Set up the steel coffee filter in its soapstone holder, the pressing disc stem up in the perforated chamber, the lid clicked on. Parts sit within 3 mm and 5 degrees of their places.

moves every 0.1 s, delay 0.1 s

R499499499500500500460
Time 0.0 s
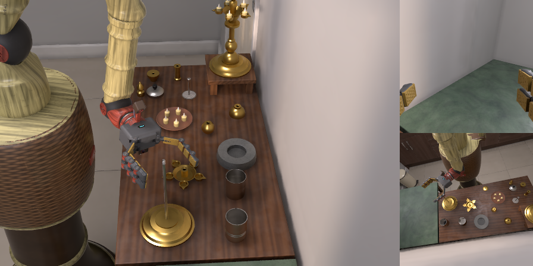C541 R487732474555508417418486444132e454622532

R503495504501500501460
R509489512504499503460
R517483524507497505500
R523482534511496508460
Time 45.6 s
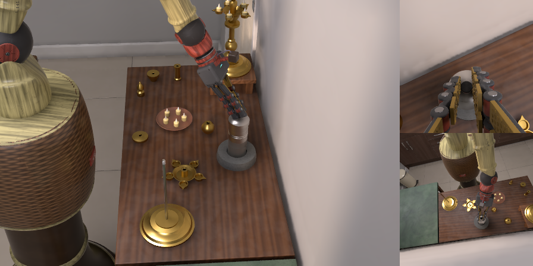C541 R532752561551584482465502406016e448602556

R498497498
R498496499
hold
R499496499
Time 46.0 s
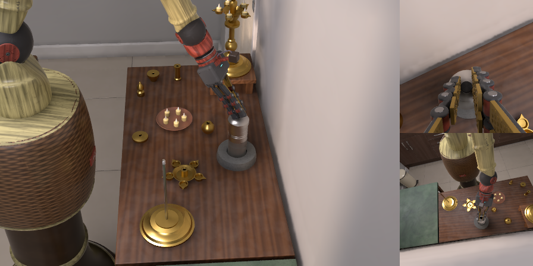C541 R532752561550585483465502406016e448601556

hold
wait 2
R499499499
R499501499500500500524
hold
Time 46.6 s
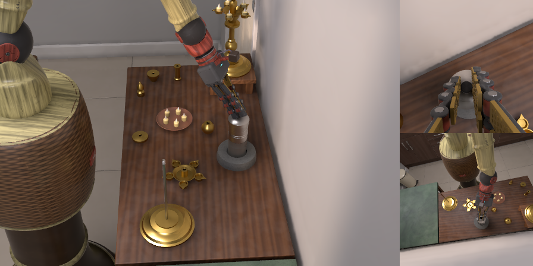C541 R532752561550585483465502406016e448601556

hold
hold
hold
hold
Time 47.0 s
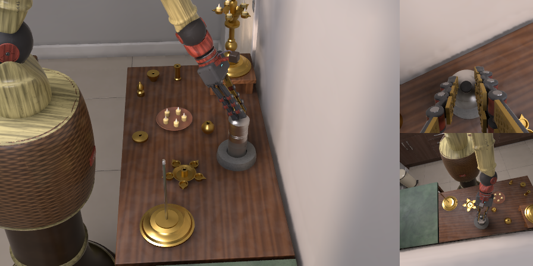C541 R532752561550585483465502406028e448601556

hold
hold
R498497499
R497488500
R494477501
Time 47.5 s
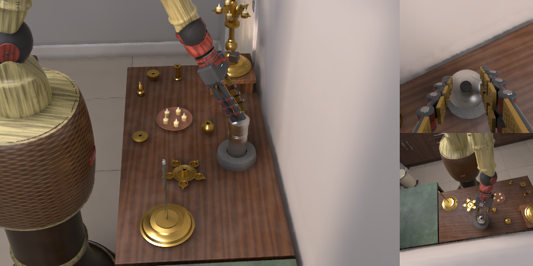C541 R532752561550585483465502406040e448601556

R489466503
R484460504
R479458506
R477461507
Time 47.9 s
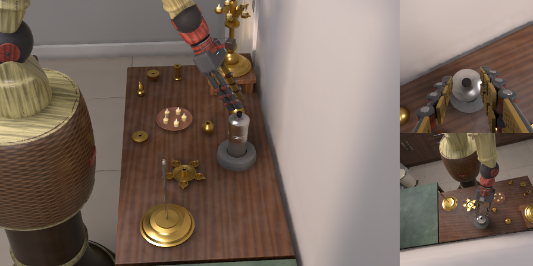C541 R528740563551585483465502406040e441592555

R478469506
R483476505
R490487502
R496495500
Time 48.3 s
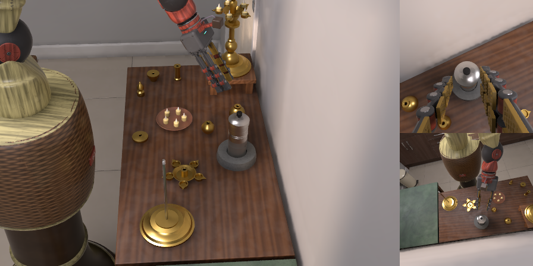C541 R520727566551584483465502406040e429582553

hold
hold
hold
hold
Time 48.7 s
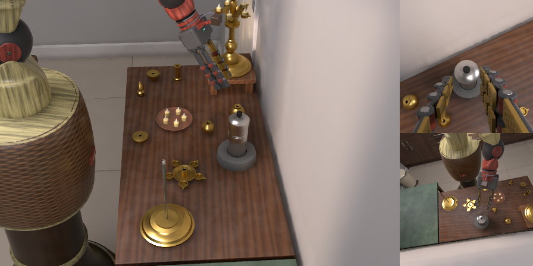C541 R520726566550585483465502406040e428582553

R498498499
hold
hold
hold
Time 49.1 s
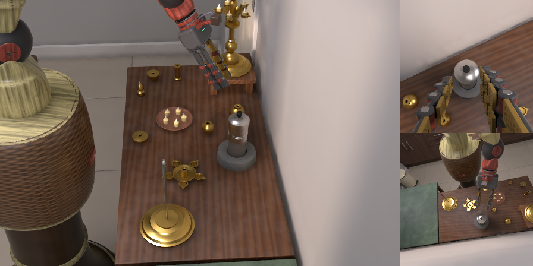C541 R519726566550585483465502406040e428582553

hold
hold
hold
hold
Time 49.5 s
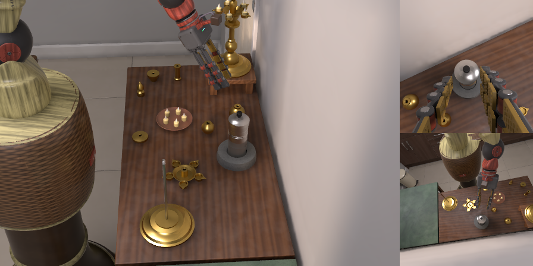C541 R519726566550585483465502406040e428582553

hold
hold
hold
hold
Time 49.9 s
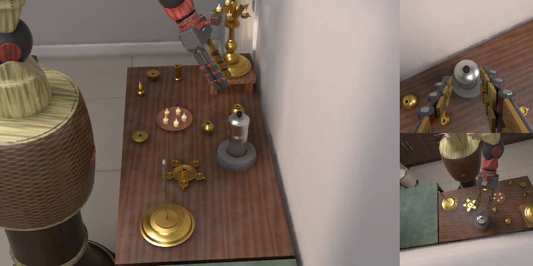C541 R519726566550585483465502406040e428582553

done
